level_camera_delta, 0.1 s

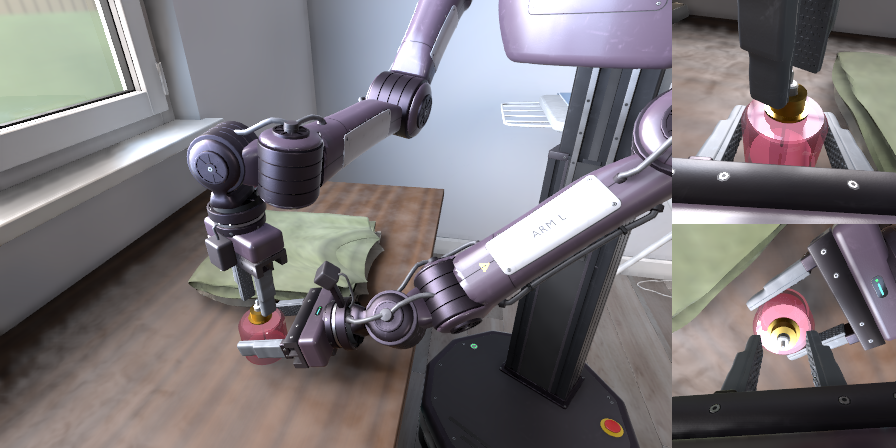R -134 349 424, 0 100 1, 71 0 -70, 40. L -141 408 426, -93 25 25, 26 0 97, 67. Base. Camera 449, -3 49 87, 100 7 0

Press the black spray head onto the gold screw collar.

R496477519500497499486 L500500500500500500490 B500500500
